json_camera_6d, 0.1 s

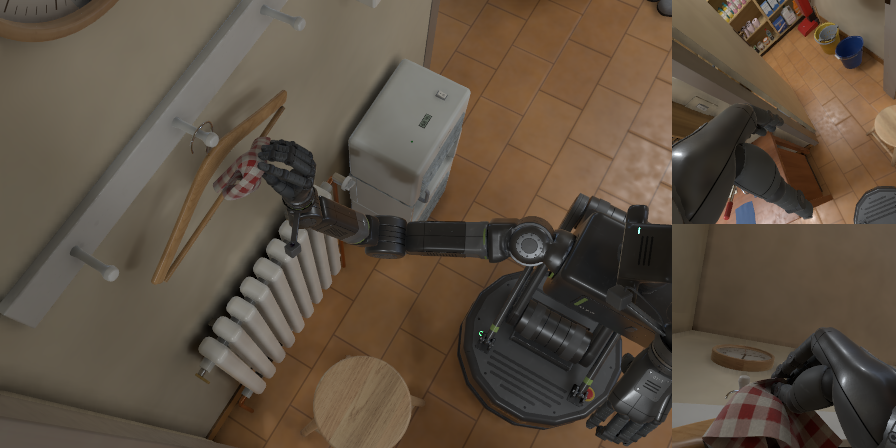R -122 -101 1111, -67 -34 -66, 73 -15 -67, 0, tips 16 37 124, 21 49 125, 3 46 125, -13 47 122, -28 49 109. L 425 259 1010, 9 29 95, 52 -83 20, 96, tips 15 12 123, 21 -106 124, 4 -106 125, -13 -107 122, -28 -104 102. Camera 2447, -5 -36 -93
{"right": {"position": [-0.122, -0.101, 1.111], "rotation": [-0.126, 0.929, -0.348, 0.730, -0.151, -0.666], "gripper": 0.000, "thumb": [0.016, 0.037, 0.124], "index": [0.021, 0.049, 0.125], "middle": [0.003, 0.046, 0.125], "ring": [-0.013, 0.047, 0.122], "little": [-0.028, 0.049, 0.109]}, "left": {"position": [0.425, 0.259, 1.010], "rotation": [-0.851, -0.476, 0.223, 0.518, -0.832, 0.200], "gripper": 0.096, "thumb": [0.015, 0.012, 0.123], "index": [0.021, -0.106, 0.124], "middle": [0.004, -0.106, 0.125], "ring": [-0.013, -0.107, 0.122], "little": [-0.028, -0.104, 0.102]}}

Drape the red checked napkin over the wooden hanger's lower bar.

{"right": {"position": [-0.130, -0.106, 1.115], "rotation": [-0.127, 0.927, -0.352, 0.730, -0.152, -0.666], "gripper": 0.000, "thumb": [0.018, 0.065, 0.111], "index": [0.019, 0.032, 0.117], "middle": [0.005, 0.039, 0.121], "ring": [-0.013, 0.047, 0.122], "little": [-0.028, 0.049, 0.109]}, "left": {"position": [0.425, 0.259, 1.010], "rotation": [-0.851, -0.476, 0.223, 0.518, -0.832, 0.200], "gripper": 0.096, "thumb": [0.015, 0.012, 0.123], "index": [0.021, -0.106, 0.124], "middle": [0.004, -0.106, 0.125], "ring": [-0.013, -0.107, 0.122], "little": [-0.028, -0.104, 0.102]}}
